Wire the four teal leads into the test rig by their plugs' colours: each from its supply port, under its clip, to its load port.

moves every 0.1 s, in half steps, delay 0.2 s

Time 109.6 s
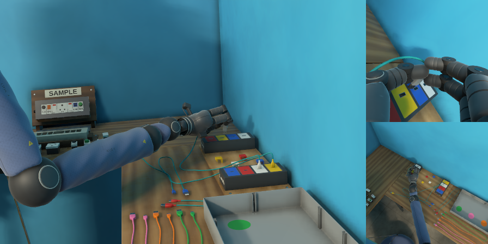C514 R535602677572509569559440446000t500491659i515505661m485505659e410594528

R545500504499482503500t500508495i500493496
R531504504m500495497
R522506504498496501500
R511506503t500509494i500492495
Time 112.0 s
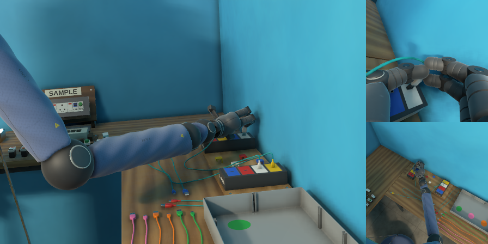C514 R551605679559511580568440458000t500492659i515505661m485505659e428585527

Ri500492495m500494497
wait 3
R496500500
R493500499
R493500499
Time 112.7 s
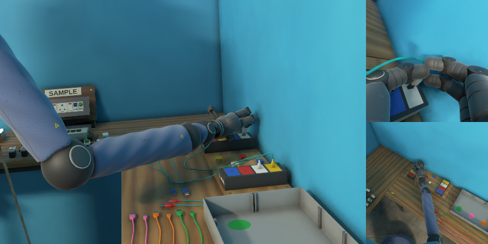C514 R551606679559511580568440458000t500492659i515505661m485505660e428585527

R493500499
R493500499
hold
hold
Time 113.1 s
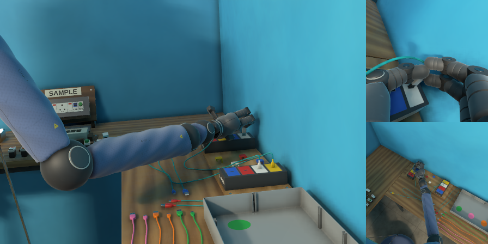C514 R550605679559511580568440458000t500492659i515505661m485505660e428585527

hold
Rt500511492i500490494m500492495
Rt500512492i500489494
R496504500500502509500m500491495
R496508500499502516500i500489493
R493512499498502521500t500512491i500488493
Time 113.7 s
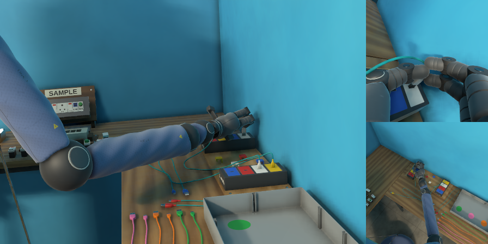C514 R550605679559511580568440458000t500492659i515505661m485505660e427586526

R493512499498504523500m500490494
R494514501499504521500
R494518501499502516500
R491526505499500512500e504500503
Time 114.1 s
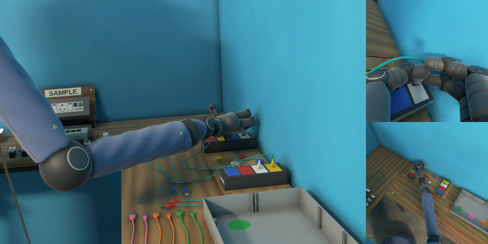C514 R550607678559519579574449457000t500493659i515505661m485506661e427586527

R491532505t500511492e502502504
R491534505t500510493i500489494m500489494e496504506
R489540505t500508494i500491495m500490495e493504508
R490542507t500505496i500493496m500491496
